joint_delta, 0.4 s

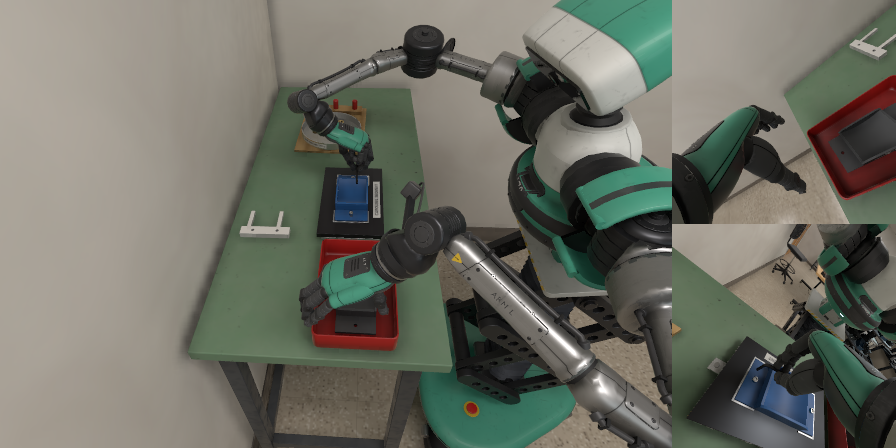R joints 110 34 -107 74 129 -115 -138, 461 -195 89, -11 1 -99, -99 -1 11, 0, tips 16 38 124, 24 53 125, 7 54 125, -10 43 56, -22 42 51. L joints 97 83 -71 129 74 -77 46, 464 279 169, 0 0 -100, -100 1 0, 96, tips 15 10 124, 21 -102 125, 4 -104 125, -12 -104 121, -28 -102 104. Torso joints 211. Base. Camera 448 622 695, 6 -70 -71, -100 -7 -2

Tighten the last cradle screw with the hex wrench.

R481487507480490516477500t502516494i498491496m499491496r500500499l500500501 L500500500501500500500500t500501500i500499500m500501500r500500500l500498500 B500500500
